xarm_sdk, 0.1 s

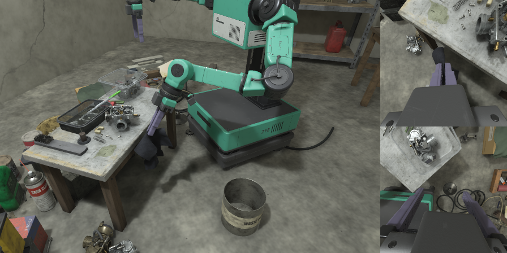R 425 -258 552, 0 0 -100, 0 -100 0, 80. L 535 200 359, 50 -2 -86, -8 -100 -3, 6. Camera 698 851 834, -36 -74 -57, -90 43 0
right.set_servo_cartesian([425.2, -258.3, 552.4, 179.9, -0.1, -0.1])
right.set_gripper_position(850)
left.set_servo_cartesian([534.7, 199.7, 359.3, -178.2, -30.1, -5.6])
left.set_gripper_position(61)

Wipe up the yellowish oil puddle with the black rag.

right.set_servo_cartesian([425.1, -258.3, 552.5, 180.0, 0.0, -0.1])
left.set_servo_cartesian([535.0, 200.0, 359.4, -178.2, -30.1, -5.6])
left.set_gripper_position(76)
